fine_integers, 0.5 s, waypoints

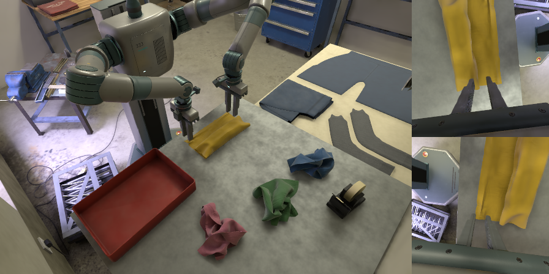R 479 -119 47, 0 -1 -100, 100 -2 0, 25. L 537 106 75, 0 -1 -100, -100 1 0, 31. Base. Camera 1134 -585 887, -51 45 -73, 70 71 -5
47909,-11929,4651,22379,21977,-68,2503,53662,10602,7467,22045,-22321,65,3133,0,0,0

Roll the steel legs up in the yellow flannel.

47970,-11024,2624,22369,21982,-42,2503,48655,11528,3337,22059,-22363,-45,2534,17,-2,4
